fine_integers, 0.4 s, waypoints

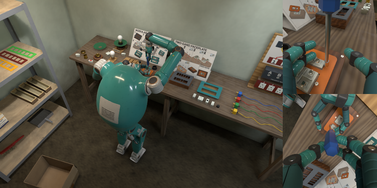R 437 32 1042, 2 2 -100, 74 67 3, 12, tips 0 -14 146, 12 18 146, -12 12 146. L 440 28 892, 40 -85 -34, -91 -42 -1, 50, tips 0 35 145, 12 -33 147, -12 -33 147. Base. Camera -872 -680 2171, 58 35 -73, 51 -86 0
43707,3221,104164,12656,28621,402,1214,0,-1407,14574,1151,1841,14598,-1151,1193,14584,43953,2800,89242,18190,-11742,12942,5045,0,3459,14539,1152,-3290,14692,-1152,-3302,14665,0,0,0

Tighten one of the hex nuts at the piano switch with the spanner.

43365,3474,103962,23940,20097,425,51,0,-202,14051,1151,608,14198,-1152,683,14399,43982,2796,89202,18223,-11701,12918,5068,0,3478,14522,1152,-3296,14698,-1152,-3293,14668,-1,3,0
